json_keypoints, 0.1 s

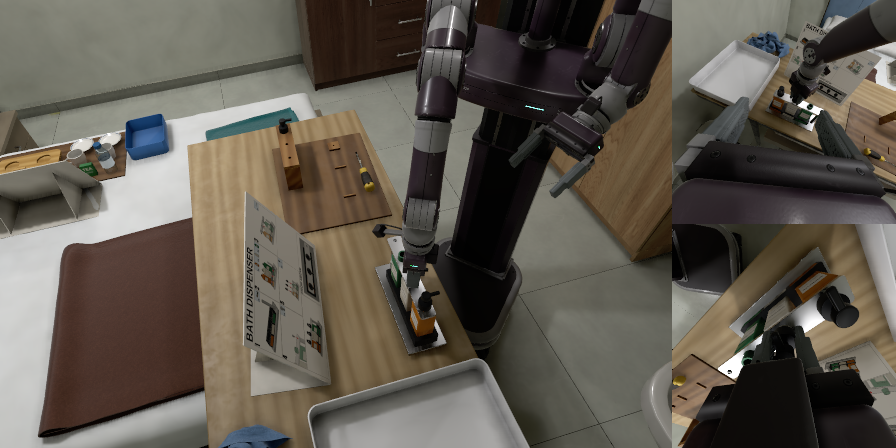R 537 -23 157, 1 1 -100, 94 33 1, 31. L 371 139 424, 75 -37 -55, -44 -90 0, 94. Base. Camera 1105 194 1062, -52 -39 -76, -54 84 -7
{"right": {"points": [535.5, -24.2, 276.9, 512.6, -31.8, 156.6, 560.5, -15.1, 157.2]}, "left": {"points": [280.4, 183.1, 489.7, 345.7, 87.8, 424.1, 395.6, 190.3, 423.9]}, "base": [0.0, 0.0, 0.000]}

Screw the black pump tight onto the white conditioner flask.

{"right": {"points": [536.0, -24.0, 276.2, 526.5, -21.9, 156.2, 546.3, -24.6, 156.2]}, "left": {"points": [280.6, 183.1, 489.7, 345.9, 87.8, 424.1, 395.8, 190.3, 423.9]}, "base": [0.1, 0.1, 0.000]}
